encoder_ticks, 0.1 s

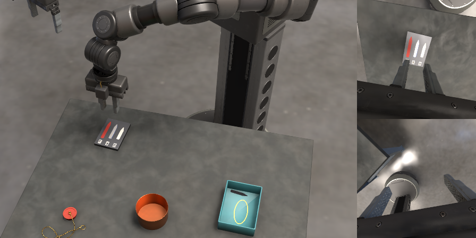R joints 131 39 -131 100 -72 28 144, 522 -358 226, 0 0 -100, 0 -100 0, 110. L joints 114 -12 -132 69 -52 37 -160, 586 -11 127, 0 0 -100, -41 91 0, 30. Torso joints 726. Camera 1247 854 1275, -50 -44 -75, -67 74 0
3542,2493,558,3191,1225,2369,3691,110,3345,1911,546,2837,1460,2473,224,30,726

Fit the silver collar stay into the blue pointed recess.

3542,2493,558,3191,1225,2369,3691,110,3359,1911,548,2836,1454,2489,221,30,726
